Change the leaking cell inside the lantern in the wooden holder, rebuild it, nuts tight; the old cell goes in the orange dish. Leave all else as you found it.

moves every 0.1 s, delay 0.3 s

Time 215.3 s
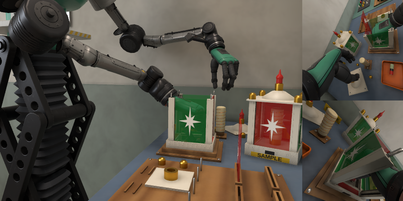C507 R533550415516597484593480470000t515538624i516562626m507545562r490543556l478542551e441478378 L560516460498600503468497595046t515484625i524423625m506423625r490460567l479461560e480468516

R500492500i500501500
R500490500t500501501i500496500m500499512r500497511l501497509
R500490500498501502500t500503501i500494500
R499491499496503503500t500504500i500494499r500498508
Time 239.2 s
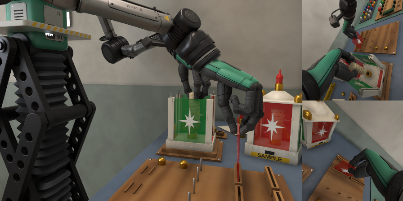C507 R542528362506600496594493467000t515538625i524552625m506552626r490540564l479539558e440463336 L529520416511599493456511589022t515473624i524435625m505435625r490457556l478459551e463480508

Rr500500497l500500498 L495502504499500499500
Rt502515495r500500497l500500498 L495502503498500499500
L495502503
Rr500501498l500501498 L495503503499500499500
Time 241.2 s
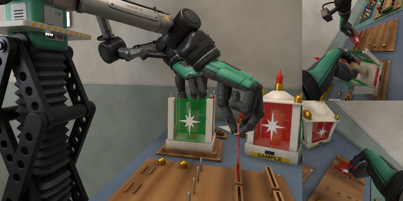C507 R542528362506600496594493467000t515538624i523552625m506552625r490542556l478542551e440463336 L527527418514599490457515589023t515473624i524435625m506435625r490457556l478459551e459480510

hold
hold
hold
hold
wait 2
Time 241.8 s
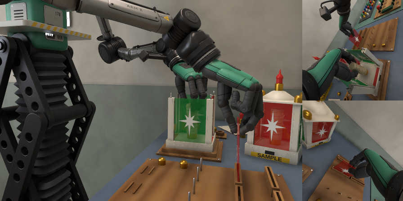C507 R542528362506600496594493467000t515538624i523552625m506552625r490542556l478542551e440463336 L527528418514599490457515589022t515473624i524435625m506435625r490457556l478459551e459480510

Le490505492
Le482510483
Le478511478
L499500501e479510477
Le485506483
hold
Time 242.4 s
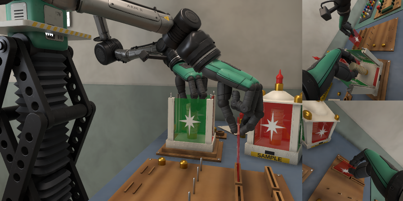C507 R542528362506600496594493467000t515538624i523552625m506552625r490542556l478542551e440463336 L527528418514599489457516589023t515473624i524435625m506435625r490457556l478459551e455482507

hold
R500497500 L501500500t501488497i499507498m500505498
R500494500 L501501500t500495499i499503499m500502499
R500490500 Lt500501500i500499500m500499500
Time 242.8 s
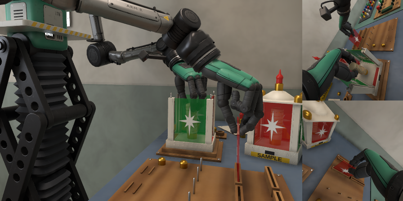C507 R542528362506600496594493467000t515538624i523552625m506552625r490542556l478542551e440463336 L527528418514599489457515589022t515473624i524435625m506435625r490457556l478459551e449485501

R500485500 Lt500501500i500499500m500499500
R500473500 Lt500502500i500498500m500498500
R500460500 L500499500t500502500i500498500m500498500
R500451500 L500492500t500504500i500495500m500495500r500500501
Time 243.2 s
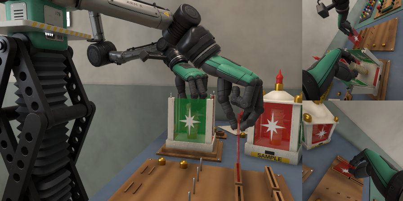C507 R542525362506600496594493467000t515538624i523552625m506552625r490542556l478542551e440463336 L527528418514599490457515589025t515474624i524433625m506434625r490457556l478459551e449485501

R497447500e503484486 L500484500t500507500i500493500m500493500r500501502l500501504
R487446501500500501500e499483484 L500472500r500502506l500501503
R475450503501500502500e492485482 L500463500m501496500r500501504l500502506
R459460506501500503500e481488480 L501457501t500501500r500503504
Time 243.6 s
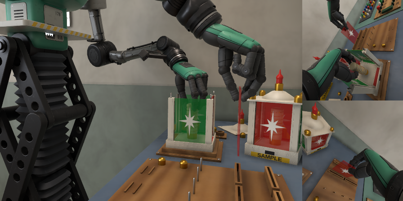C507 R542509362506600497594493467000t515538624i523552625m506551625r490542556l478542551e440459332 L527526418514599490457515589032t515477624i524429625m506430625r490457556l478459551e449485501

R445471509501500503500e473490479 L502458506r500502504l501501504
R437479510501500504500 L510465521
R438483510502500504500 L519474538
R450488508 L527486552r500499501e511491525
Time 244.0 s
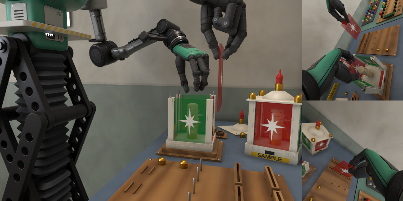C507 R530490364504600497594495467000t515538624i523552625m506551625r490542556l478542551e436453325 L527512418514598490457516589042t515482624i524425625m506425625r490460562l478461558e452485501

R465492506501500503500 L532495558500499501500t500497500i500503500m500502500r500499502e509490524
R482497504 L538504556501495502500i500501500m500501500
L544508551501490503500t501492499i499503500m500503500r500499499l500500499
L549515543502484504500t501500500i499500500m500499500r499500500l500500501
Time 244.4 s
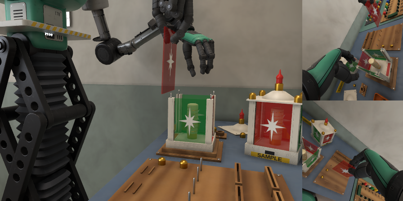C507 R507484368502600499594498467000t515538624i523552625m506551625r490542556l478542551e424450318 L536502434514598489457516589041t515482624i524425625m507425625r490460565l479461559e456482508

L552521537502480505500t500496500i500503500m500502500l501500500
L554524533503477506500t499502500i501501500r500500501l500500501
L555525532503476506500t500497500i500502500
L554528530503477505500t500502500i500499500
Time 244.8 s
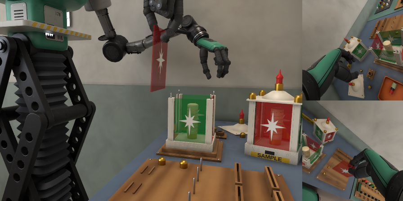C507 R504483369500600499594500467000t515538624i523552625m506551625r490542556l478542551e421449317 L554507454510599493442512581035t516477624i523427625m506426625r490460565l479461559e462478513

R500499500 L550531528502479505500i500499500
L535535519502485503500
L519537510502491501500
L506532503i500501500
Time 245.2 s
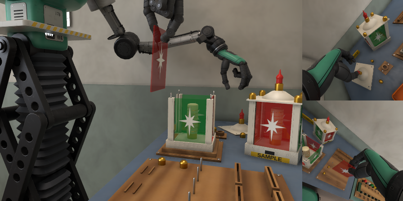C507 R504483368500600499594500467000t515538624i523552625m506551625r490542556l478542551e422449317 L576518467502600498419503559033t515476624i524429625m506428625r490460566l478461560e475476506

L501522500
L499511499
L499504499500500500500
L500501499
